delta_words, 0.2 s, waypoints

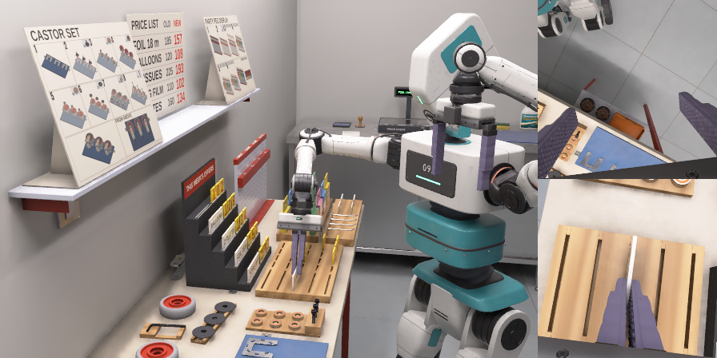R 76 751 1644, -8 93 -37, -98 0 21, 4. L 415 363 1281, 0 100 0, 45 0 -89, 128. Base. Camera 807, 0 27 96, 100 1 0

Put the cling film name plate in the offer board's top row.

R right 0 close 4 B500500500
